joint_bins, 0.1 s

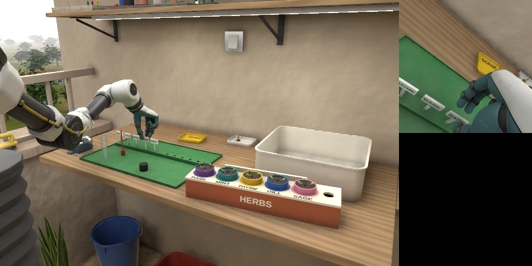R joints 47 -10 57 -20 -68 21, 679 -165 78, 0 0 -100, 97 -25 0, 19, tips 15 30 125, 24 64 125, 6 64 125, -10 40 66, -21 39 60. Torso joints 402. Base. Camera -395 -735 479, 90 29 -31, 30 -95 -1

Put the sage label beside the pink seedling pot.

128 128 127 128 130 128 24 128 130 128 128 126 128 128 126 128 128 128 128 128 128 128 128 128 128 128
